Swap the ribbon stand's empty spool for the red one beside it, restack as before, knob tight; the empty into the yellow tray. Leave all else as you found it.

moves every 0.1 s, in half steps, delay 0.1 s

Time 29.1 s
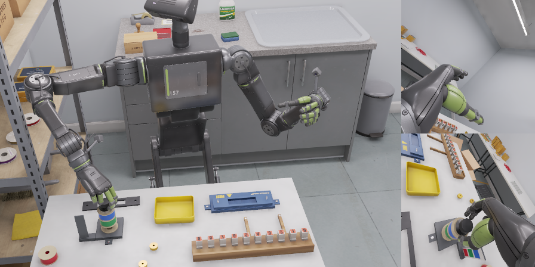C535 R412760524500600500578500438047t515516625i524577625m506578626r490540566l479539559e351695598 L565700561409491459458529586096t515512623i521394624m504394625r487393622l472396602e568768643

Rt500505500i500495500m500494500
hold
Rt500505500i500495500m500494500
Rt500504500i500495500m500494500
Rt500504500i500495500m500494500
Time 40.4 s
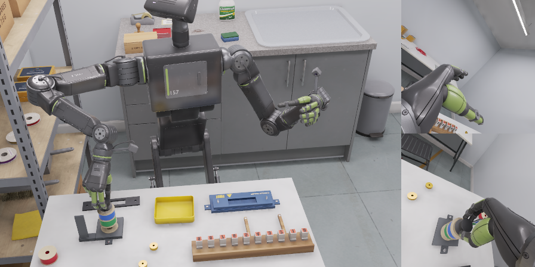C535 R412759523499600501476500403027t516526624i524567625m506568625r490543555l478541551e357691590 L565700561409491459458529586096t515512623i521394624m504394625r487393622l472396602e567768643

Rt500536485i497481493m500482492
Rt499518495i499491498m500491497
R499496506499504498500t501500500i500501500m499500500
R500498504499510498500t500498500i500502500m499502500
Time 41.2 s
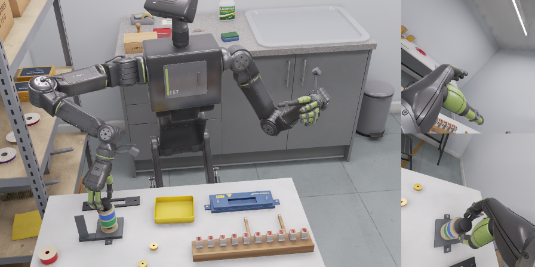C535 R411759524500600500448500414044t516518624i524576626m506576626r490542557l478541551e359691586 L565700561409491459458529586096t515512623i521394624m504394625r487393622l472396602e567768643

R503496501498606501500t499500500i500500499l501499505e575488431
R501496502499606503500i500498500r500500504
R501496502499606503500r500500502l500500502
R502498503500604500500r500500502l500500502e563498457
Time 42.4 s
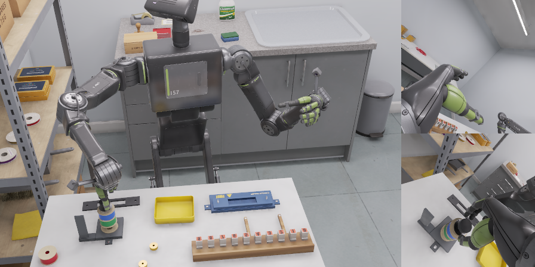C535 R412759523499600500474500596047t515516624i524577626m506578626r490540566l479539559e388694562 L565700561409491459458529586096t515512623i521394624m504394625r487393622l472396602e567768643

R499498503499604498500
R498498501500606500500
R497498502500606500500
R498500504498604501500e432498549
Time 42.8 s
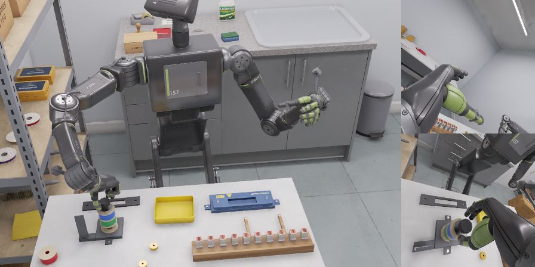C535 R412759523500600500550500587047t515516624i524577626m506578626r490540566l479539559e380697567 L565700561409491459458529586096t515512623i521394624m504394625r487393622l472396602e568768643

R499498503498604501500
R499498503499604498500
R499498503497604499500
R500498504498604501500
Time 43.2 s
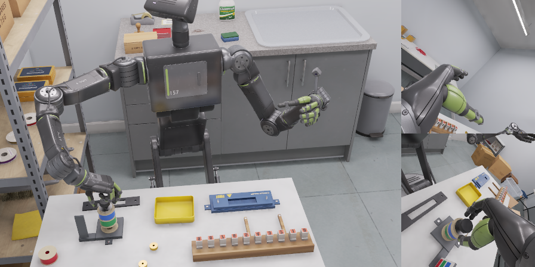C535 R412759523500600501596500527047t515516624i524577626m506578626r490540566l479539559e365697579 L565700561409491459458529586096t515512623i521394624m504394625r487393622l472396602e568768643

R502496503498602501500
R502496503497594499500
R502498503497582499500e472492550
R502498503499566498500
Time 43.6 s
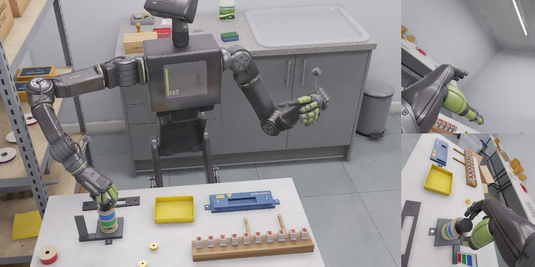C535 R411759524499600500590501457047t515516624i524577626m506578626r490540566l479539559e354696594 L565700561409491459458529586096t515512623i521394624m504394625r487393622l472396602e568768643

R504496502499536498500
hold
hold
Rt500504500i500496500m500496500
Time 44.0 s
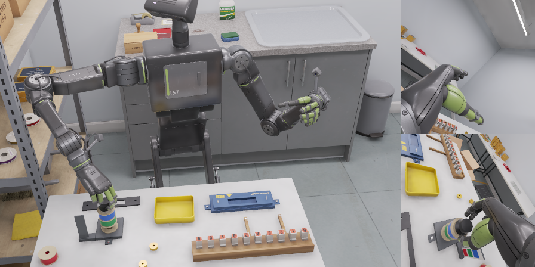C535 R412759523500600500578500437047t515516624i524577626m506578626r490540566l479539559e351695599 L565700561409491459458529586096t515512623i521394624m504394625r487393622l472396602e568768643

Rt500505500i500494500m500494500
Rt500505500i500494500m500494500
Rt500504500i500494500m501494500
R501498502t500504500i500494500m501494500
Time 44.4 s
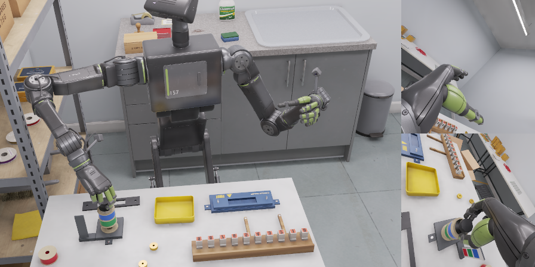C535 R412759524500600500578500438036t515521624i524571626m506571626r490540566l479539559e351695599 L565700561409491459458529586096t515512623i521394624m504394625r487393622l472396602e568768643

R501498502500498500500t500504500i500494500m500499500
R499498503500496500500t500504500i500500499m500500499
R499498503500494500500t500507499i499495499m500494498
R499498503500486500500t502522493i498487496m499486495r500500497l500501498
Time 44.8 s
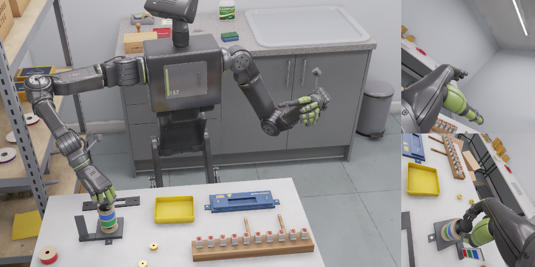C535 R412759523500600500579500439031t515524625i524569626m506570626r490540566l479539559e351695598 L565700561409491459458529586096t515512623i521394624m504394625r487393622l472396602e568768643

R499498503500472500500t503535486i497479493m499480492l500500497
R499498503501444502500t503538484i497478492m499479491r500500497
R499498503501420502500t503537484r500500497l501500498
R499498503500404500500r500500497l501501498
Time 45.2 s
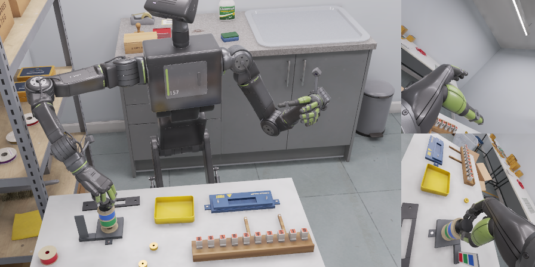C535 R412759523499600500594501466027t516526624i523568625m506568625r490540563l479539557e353695595 L565700561409491459458529586096t515512623i521394624m504394625r487393622l472396602e568768643

R499498503500394500500r500500497l501501498
R501498502500388500500r500500497l500500498
R501498502500386500500
R502498503500386500500t502536484r500501497l500500498
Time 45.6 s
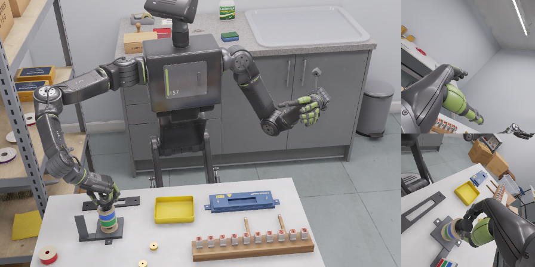C535 R412759523500600500591500542027t516526624i523568625m505568625r490540559l479540554e364697580 L565700561409491459458529586096t515512623i521394624m504394625r487393622l472396602e568768643

R502498503500386500500
R502498503501386502500
R502496503501386502500t501537484m500481492r499501499l500501499e569488460
R502496503498386501500e556478468
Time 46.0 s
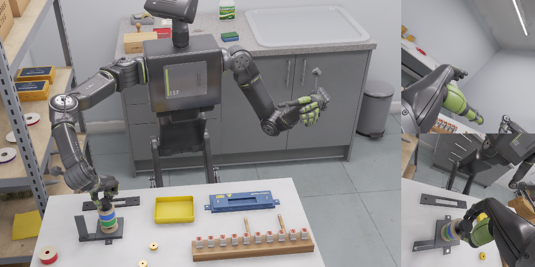C535 R412759523501600500530500595027t516525624i522567625m505567625r490541557l479540552e380698567 L565700561409491459458529586096t515512623i521394624m504394625r487393622l472396602e568768643

R502496503498386501500e544460480
R502496503500386500500r500502499l500501499
R502496503501386502500
R502496503498386501500e497468507
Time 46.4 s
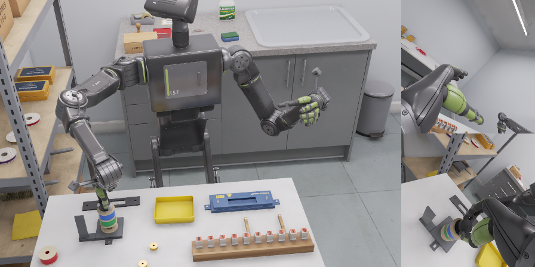C535 R412759523501600500459500591027t516525624i523567625m506567625r490542556l478541551e389691562 L565700561409491459458529586096t515512623i521394624m504394625r487393622l472396602e567768643

R500496504498386501500
R500496504500384500500
R500496504500386500500
R500496504500386500500
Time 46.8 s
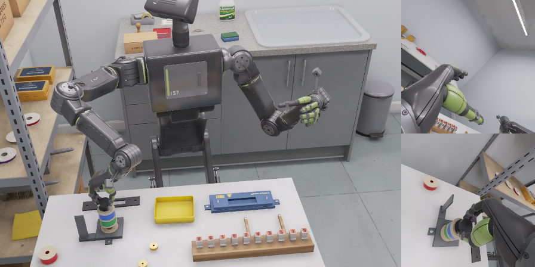C535 R412759523500600500405500530027t516525624i523567625m506567625r490543556l478542551e386685565 L565700561409491459458529586096t515512623i521394624m504394625r487393622l472396602e568768643

R500496504499386498500t500537484
R501496506499384498500
R501498506499384498500e414526567
R501498506499386498500
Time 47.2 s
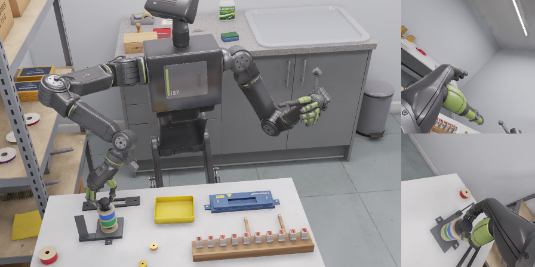C535 R412759523500600501419500441027t516526624i523567625m506567626r490543556l478542551e373683574 L565700561409491459458529586096t515512623i521394624m504394625r487393622l472396602e568768643

R500496507499386498500
R500498507499390498500
R500498504499398498500
R500496504498414497500t499537484
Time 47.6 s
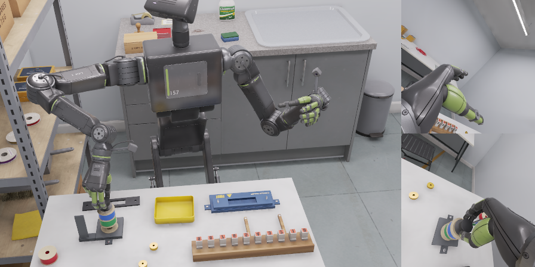C535 R412759523499600501486501401027t516526624i523567625m506567625r490543556l478542551e357690590 L565700561409491459458529586096t515512623i521394624m504394625r487393622l472396602e568768643

R499496506498450497500
hold
hold
hold
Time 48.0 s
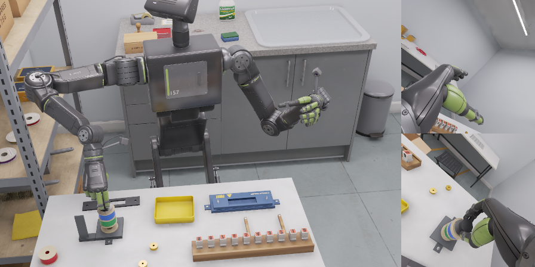C535 R412759523500600500517500401027t515526624i523567625m506567626r490543556l478542551e352692598 L565700561409491459458529586096t515512623i521394624m504394625r487393622l472396602e568768643

Rt499525492i499486496m500487495
R498498504499504498500t500506499i500497499m500497499
R499498506500510500500t500498500i500501500m500501500e499508498
R500498504500522500500t500497500i499503500m500503500e504510491
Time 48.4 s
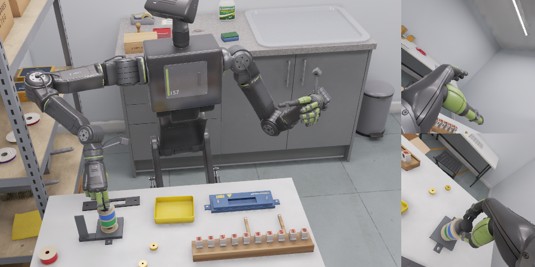C535 R412759523500600500515500401029t515524624i524568625m506569626r490543556l478542551e352692598 L565700561409491459458529586096t515512623i521394624m504394625r487393622l472396602e568768643

R500498504499554498500t500493500i499506500m500505500r500499501l500500501
R500498504499586498500t500490500i499510500m500509499r500498504l500499504
R503496501500602500500t500494500i500510499m500507499r500499503l500499503
R504496500498606501500i501503500m500503500r500499506l501498505
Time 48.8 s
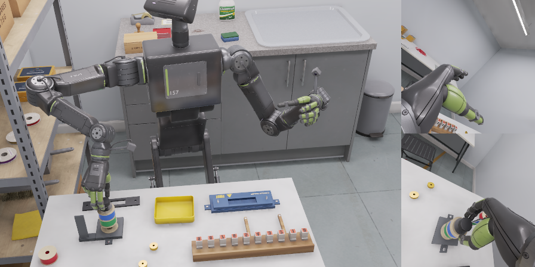C535 R411759524501600501469501405046t515516624i523577626m506577625r490541558l478541553e355693592 L565700561409491459458529586096t515512623i521394624m504394625r487393622l472396602e568768643

R504496502498606501500i501498500l500500503
R502496503498606501500t500501500m500499500r500500504l500500503e571494428
R501496502501606502500r500500502
R501498502501606502500r500500502l501500501e571494444
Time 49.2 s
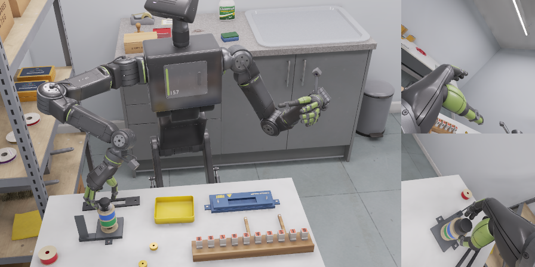C535 R412759523500600500411500455047t515516624i524577625m506578625r490541564l478540557e369691576 L565700561409491459458529586096t515512623i521394624m504394625r487393622l472396602e567768643

R500500504500606500500l501500501e567482456
R499496503498606501500e562472467
R500494500498604501500r500499501l500499501
R500496500500606500500
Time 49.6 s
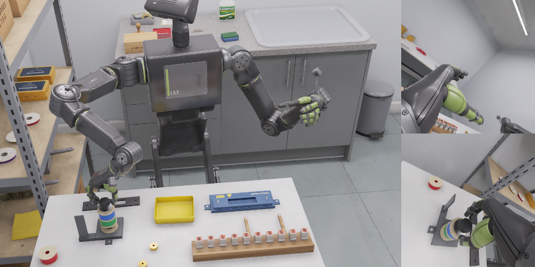C535 R412759523500600500405500531046t515516624i524577625m506577625r490541565l479540558e383688566 L565700561409491459458529586096t515512623i521394624m504394625r487393622l472396602e568768643

R499500503500606500500
R498500504500604500500l501500501
R498498504500604500500
R497498502498604501500
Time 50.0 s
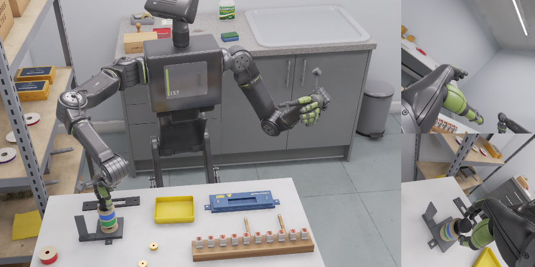C535 R412759524500600500454500589046t515516624i524577625m506577625r490540566l479539559e388693563 L565700561409491459458529586096t515512623i521394624m504394625r487393622l472396602e568768643

R498498501498604501500
R499498503497606499500
R498500504499606498500
R498500504500604500500
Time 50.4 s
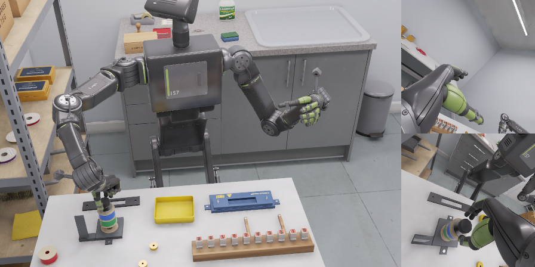C535 R412759523500600500531500595046t515516624i524577625m506577625r490540566l479539560e383696565 L565700561409491459458529586096t515512623i521394624m504394625r487393622l472396602e568768643

R498498501500604500500e434498550
R499498503498606501500
R499498503498606501500
R499498503497604499500
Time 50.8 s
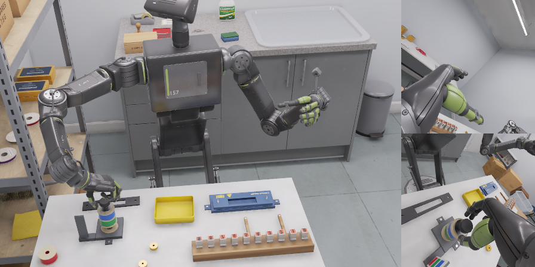C535 R412759523499600501589500546046t515516624i524577625m506577625r490540566l479539560e369697575 L565700561409491459458529586096t515512623i521394624m504394625r487393622l472396602e568768643

R499496503497604499500
R500498504497604499500
R502496503497594499500
R502498503498584501500e472492550
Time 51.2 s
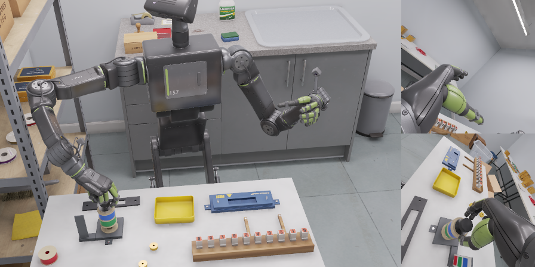C535 R411759523500600501596500471046t515516624i524577625m506577625r490540566l479539560e355697591 L565700561409491459458529586096t515512623i521394624m504394625r487393622l472396602e568768643

R504498502500566500500
R504496502499536498500
hold
hold
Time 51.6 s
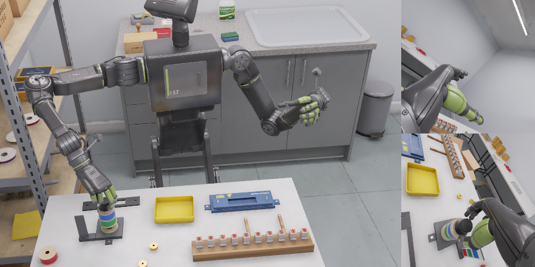C535 R412759523500600500578500437046t515516624i524577625m506577625r490540566l479539560e351696598 L565700561409491459458529586096t515512623i521394624m504394625r487393622l472396602e568768643

hold
Rt500505500i500495500m500495500
hold
Ri500495500m500495500
Rt500504500i500495500m500495500
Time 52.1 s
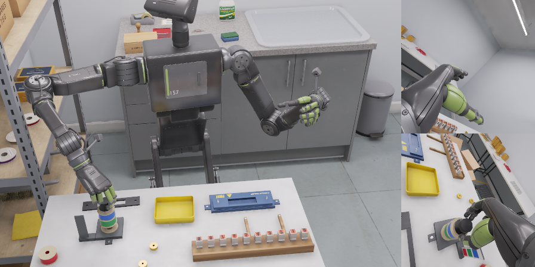C535 R412759523500600500578500437041t515519624i524574625m506575625r490540566l479539560e351696599 L565700561409491459458529586096t515512623i521394624m504394625r487393622l472396602e568768643

Ri500495500m500495500
R501498502500498500500t500503500i500495500m500495500
R499498503500496500500t500504500i500501500m500501500
R499498503500494500500t500506499i500496499m500497499
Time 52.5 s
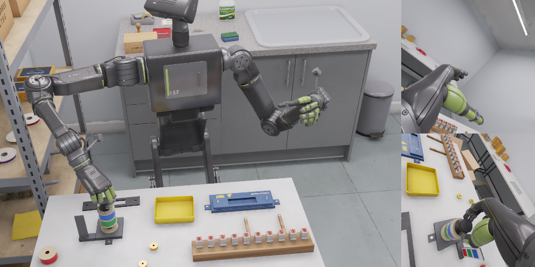C535 R412759523500600500578500438032t515523624i524569626m506569626r490540566l479539560e351696598 L565700561409491459458529586096t515512623i521394624m504394625r487393622l472396602e568768643

R499498503500486500500t502521494i499488497m500489496r500501498l500500498
R501498502500470500500t503533488i498480494m499481493r500500497
R499498503500444500500t504537484i497479493m499480491r500500497l501500497
R499498503500420500500t504538484i497478493m500479491r500500497
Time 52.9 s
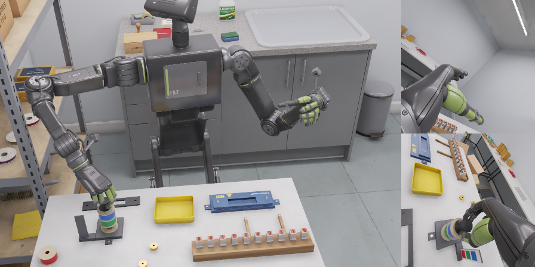C535 R412759523500600500585500448027t516526624i524568625m506568625r490540564l479539558e352696597 L565700561409491459458529586096t515512623i521394624m504394625r487393622l472396602e568768643

R499498503500404500500r500500497l501500498
R501498502500396500500r500500497l500500498
R500498504500392500500m498479491r500500497l500500498
R500498504500392500500
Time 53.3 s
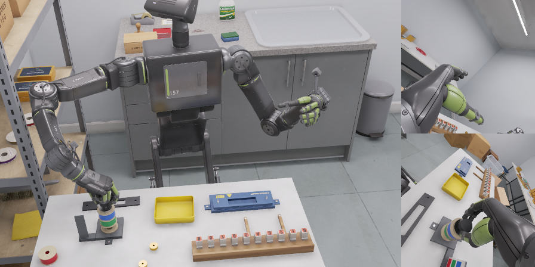C535 R412759523500600500599500511027t515526624i526566625m508568625r490540561l479540555e360697584 L565700561409491459458529586096t515512623i521394624m504394625r487393622l472396602e568768643

R500498504500392500500t505538483r500501497l500501498
R500498504500392500500
R500498504501390502500e579492445
R500498504501392502500m500481492r499501499l500501498
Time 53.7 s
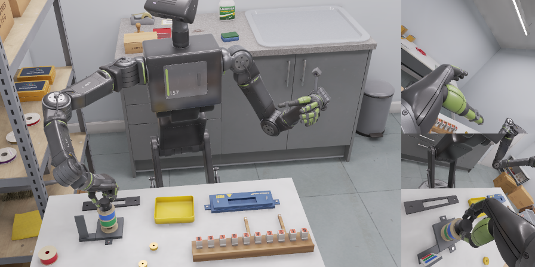C535 R412759523501600500569500573026t515526624i525566625m505567625r490541558l479540553e375698570 L565700561409491459458529586096t515512623i521394624m504394625r487393622l472396602e568768643

R502498503500392500500
R502498503500390500500e549468477
R500498504498390501500r500501499
R500498504498392501500
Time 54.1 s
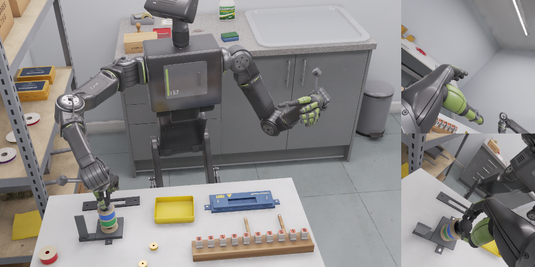C535 R412759523501600500486500599026t516525624i526566626m506567625r490541557l478541551e387694563 L565700561409491459458529586096t515512623i521394624m504394625r487393622l472396602e567768644

R500498504500392500500
R499498503500390500500e494472506
R499498503500390500500
R499498503500392500500
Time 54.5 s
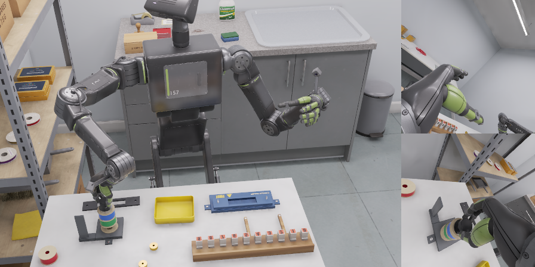C535 R412759523501600500419500559026t517526624i526566626m506567625r490542556l478541551e388688563 L565700561409491459458529586096t515512623i521394624m504394625r487393622l472396602e567768643

R499498503500392500500
R499498503500390500500
R500498504499390498500
R500498504499392498500
